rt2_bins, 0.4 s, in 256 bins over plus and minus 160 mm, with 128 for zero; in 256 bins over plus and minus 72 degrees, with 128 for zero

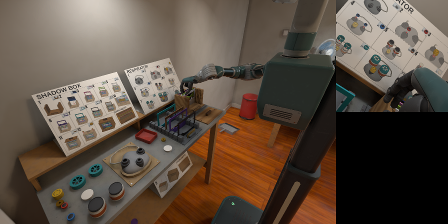R 567 -109 1033, 29 1 -96, 96 -4 28, 9, tips 15 35 124, 24 59 125, 6 59 125, -10 40 63, -22 39 59. Base. Camera 24 702 1447, 56 -66 -50, -77 -63 -4

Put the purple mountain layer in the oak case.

0 103 197 124 127 140 128 231 128 128 128 128 128 128 128 128 128 128 128 130 128 128 128 128 128 128
